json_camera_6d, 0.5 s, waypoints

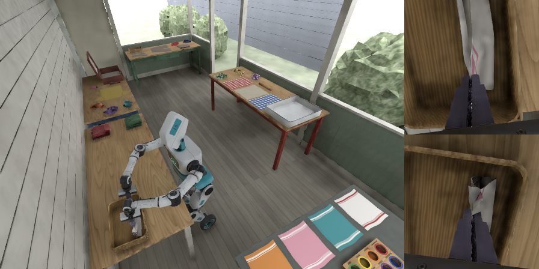R -575 551 1568, -4 84 53, 93 -17 34, 3. L -504 662 1429, -9 78 62, 92 -17 34, 3. Base. Camera 1506, -5 -77 -64
{"right": {"position": [-0.575, 0.551, 1.568], "rotation": [-0.376, -0.508, 0.775, 0.926, -0.170, 0.338], "gripper": 0.003}, "left": {"position": [-0.504, 0.662, 1.429], "rotation": [-0.370, -0.606, 0.704, 0.925, -0.169, 0.341], "gripper": 0.003}, "base": [0.000, 0.000, 0.000]}

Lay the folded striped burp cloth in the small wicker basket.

{"right": {"position": [-0.619, 0.600, 1.584], "rotation": [-0.387, -0.507, 0.770, 0.909, -0.070, 0.411], "gripper": 0.000}, "left": {"position": [-0.548, 0.711, 1.445], "rotation": [-0.368, -0.605, 0.706, 0.908, -0.069, 0.414], "gripper": 0.000}, "base": [0.000, 0.000, 0.000]}
